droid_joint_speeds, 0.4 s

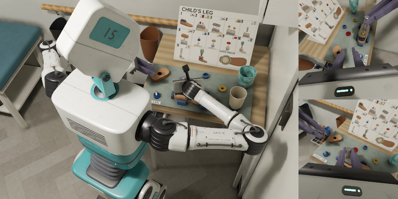R joints 74 65 -85 137 -139 51 51, 469 -117 165, 63 45 -63, 58 -82 0, 20. L joints 67 53 -74 128 -122 55 27, 461 58 146, 45 -54 -71, -77 -64 0, 32. Torso joints 374. Base. Camera -400 -527 1285, 49 35 -80, 51 -86 -7

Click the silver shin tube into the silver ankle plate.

[-0.03, -0.01, -0.01, -0.01, -0.04, -0.01, 0.01, 0.93, 0.00, 0.00, 0.00, -0.01, 0.00, 0.00, 0.00, 0.75, 0.000, 0.000, 0.000, 0.000]
